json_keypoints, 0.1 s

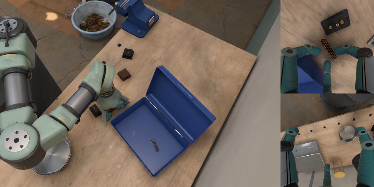R 381 42 328, 0 0 -100, 0 100 0, 142, tips 0 -82 147, 71 41 147, -71 41 147. L 238 472 14, 6 4 -100, -85 -52 -7, 36, tips 0 26 133, 22 -13 133, -22 -13 133. Camera 588 504 824, -44 10 -89, 20 98 1
{"right": {"points": [381.0, 42.3, 447.8, 380.6, -38.9, 327.9, 380.8, 123.2, 327.7], "thumb": [0.0, -81.8, 146.7], "index": [70.7, 40.8, 146.7], "middle": [-70.7, 40.8, 146.7]}, "left": {"points": [230.6, 467.7, 133.8, 214.0, 457.9, 12.1, 261.6, 486.9, 16.1], "thumb": [0.0, 26.4, 133.0], "index": [22.5, -12.8, 132.5], "middle": [-22.2, -12.7, 133.0]}}

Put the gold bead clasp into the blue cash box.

{"right": {"points": [381.1, 42.4, 447.5, 380.7, -38.8, 327.6, 380.8, 123.3, 327.4]}, "left": {"points": [232.1, 469.8, 126.2, 216.1, 459.2, 4.5, 263.4, 488.6, 8.6], "index": [22.4, -12.6, 133.2], "middle": [-22.1, -12.6, 133.1]}}
